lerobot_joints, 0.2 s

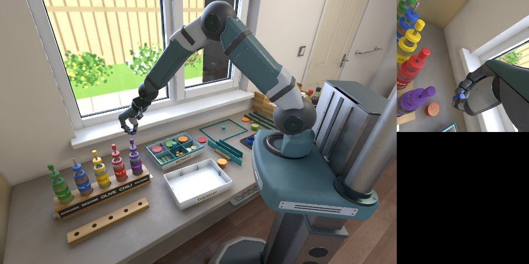R joints 18 41 98 4 -12, 660 -181 1036, -2 -13 -99, 99 -13 0, 8, tips 15 36 124, 21 58 125, 4 59 125. Torso joints 768. Base. Camera 281 555 1518, 9 -84 -53, -99 -11 2
{"j1.pos": 17.5, "j2.pos": 40.7, "j3.pos": 97.7, "j4.pos": 3.8, "j5.pos": -12.4, "grip.pos": 8, "thumb_x.pos": 14.8, "thumb_y.pos": 36.0, "thumb_z.pos": 123.9, "index_x.pos": 21.3, "index_y.pos": 58.2, "index_z.pos": 125.2, "middle_x.pos": 4.0, "middle_y.pos": 58.8, "middle_z.pos": 124.6, "t1.pos": 768.4, "forward.pos": 0.0, "left.pos": 0.0, "turn_left.pos": 0.0}

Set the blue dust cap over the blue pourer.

{"j1.pos": 12.8, "j2.pos": 43.1, "j3.pos": 89.6, "j4.pos": 9.5, "j5.pos": -11.6, "grip.pos": 0, "thumb_x.pos": 15.8, "thumb_y.pos": 43.0, "thumb_z.pos": 121.7, "index_x.pos": 20.8, "index_y.pos": 52.2, "index_z.pos": 123.1, "middle_x.pos": 4.1, "middle_y.pos": 57.7, "middle_z.pos": 123.7, "t1.pos": 768.4, "forward.pos": 0.0, "left.pos": 0.0, "turn_left.pos": 0.0}
